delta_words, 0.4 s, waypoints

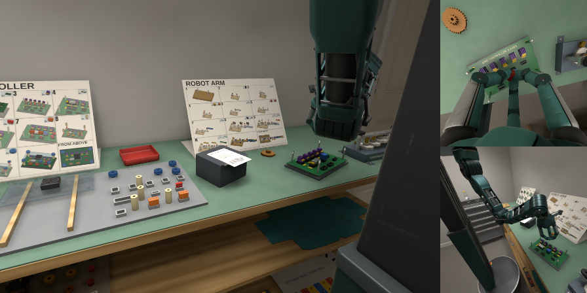R 353 241 789, 10 95 29, 97 -3 -24, 1, tips 0 -13 152, 6 3 150, -6 4 150. Base. Camera 365, 1 36 93, 100 -3 0

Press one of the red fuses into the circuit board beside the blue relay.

R right 35 down 1 away 8 tipnear 12 cw 31 tipleft 15 open 8t500527482i490482489m512481487 B500500500
